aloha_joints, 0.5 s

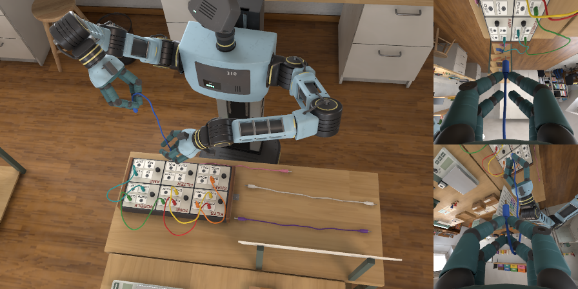R joints 144 22 -93 38 139 -105 -117, 469 -124 564, 25 60 -76, -92 38 0, 1, tips 19 -8 131, 19 10 131, -19 6 130, -19 -6 130. L joints 116 32 -95 101 -50 44 69, 452 -90 290, 9 -79 -60, 99 12 0, 6, tips 19 11 131, 19 -11 131, -19 -10 131, -19 13 131. Torso joints 646. Base. Camera 962 290 1383, -45 -19 -87, -26 96 -8
[2.025, 0.559, -1.663, 1.760, -0.873, 0.760, 1.196, 0.05, 0.019, 0.011, 0.131, 0.019, -0.011, 0.131, -0.019, -0.010, 0.131, -0.019, 0.013, 0.131, 2.513, 0.382, -1.627, 0.666, 2.431, -1.837, -2.047, 0.01, 0.019, -0.008, 0.131, 0.019, 0.010, 0.131, -0.019, 0.006, 0.130, -0.019, -0.006, 0.130, 0.646, 0.000, 0.000, 0.000]

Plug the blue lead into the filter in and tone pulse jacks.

[2.025, 0.559, -1.663, 1.760, -0.873, 0.760, 1.196, 0.05, 0.019, 0.011, 0.131, 0.019, -0.011, 0.131, -0.019, -0.004, 0.131, -0.019, 0.005, 0.131, 2.513, 0.382, -1.627, 0.666, 2.431, -1.838, -2.047, 0.00, 0.019, 0.002, 0.127, 0.019, -0.005, 0.125, -0.019, -0.005, 0.124, -0.019, 0.005, 0.125, 0.646, 0.000, 0.000, 0.000]
